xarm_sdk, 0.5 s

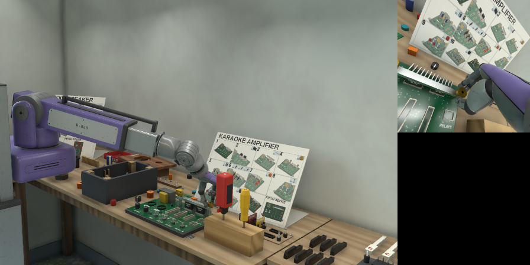R 442 -487 75, 0 1 -100, 97 -22 -1, 18, tips 14 30 122, 24 63 123, 6 63 123, -8 30 72, -16 31 63. Base. Camera -685 -1486 646, 71 67 -21, 69 -72 3
arm.set_servo_cartesian([442.4, -487.4, 74.6, -179.7, -0.4, 77.1])
arm.set_gripper_position(165)
arm.move_thumb(14.0, 30.3, 121.6)
arm.move_index(24.0, 63.2, 123.0)
arm.move_middle(6.1, 63.4, 122.6)
arm.move_ring(-8.2, 29.5, 72.4)
arm.move_little(-16.2, 31.0, 62.8)
base.move(0.0, 0.0, 0.0)

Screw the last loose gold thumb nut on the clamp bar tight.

arm.set_servo_cartesian([443.0, -487.2, 75.0, -179.9, 0.0, 19.4])
arm.set_gripper_position(25)
arm.move_thumb(17.0, 45.3, 116.6)
arm.move_index(23.0, 55.2, 121.0)
arm.move_middle(6.1, 56.4, 119.6)
arm.move_ring(-8.1, 27.5, 65.1)
arm.move_little(-16.4, 31.0, 58.2)
base.move(0.0, -0.1, 0.0)
